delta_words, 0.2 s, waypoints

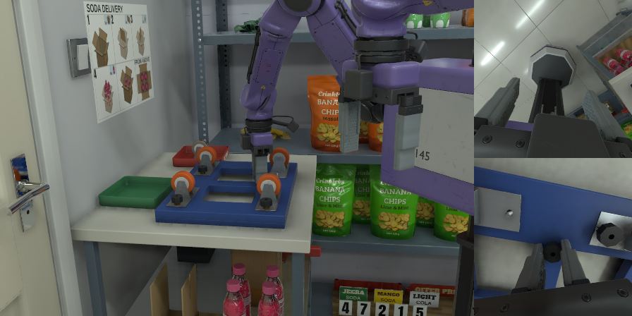R 46 394 1167, 0 100 0, 18 0 -98, 25. L 186 182 634, 0 100 0, -48 0 88, 94. Base. Camera 447, -1 28 96, 100 3 0

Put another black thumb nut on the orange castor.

R up 5 ccw 8 close 25 L right 0 B501500499
